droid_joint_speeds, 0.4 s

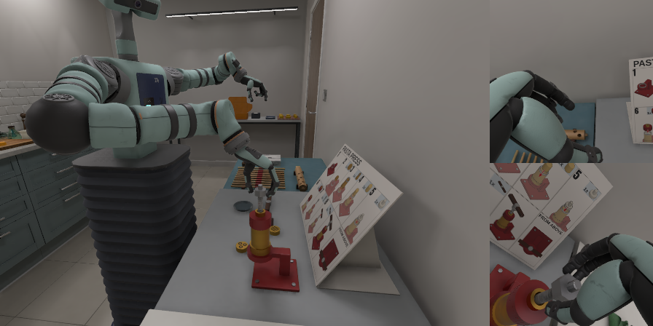R joints 41 69 -47 116 67 -87 93, 475 -298 252, -1 -1 -100, 98 -19 -1, 34, tips 13 16 104, 18 63 105, 3 63 105. L joints 65 80 -45 136 89 -95 142, 437 200 441, 24 -43 -87, -87 -50 0, 34, tips 13 -7 105, 13 -71 105, 5 -36 62. Torso joints 370. Base. Camera 509 -828 499, -12 94 -32, 99 13 -2

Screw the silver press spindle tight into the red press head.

[-0.04, 0.21, 0.05, -0.48, 1.27, 1.20, -3.32, 0.57, 0.000, 0.000, 0.000, 0.000, 0.000, 0.000, 0.002, 0.003, 0.000, 0.00, 0.00, 0.00, 0.00, 0.00, 0.00, 0.00, 0.58, 0.000, 0.000, 0.000, 0.000, 0.000, 0.000, 0.000, 0.000, 0.000, 0.000, 0.000, 0.000, 0.000]
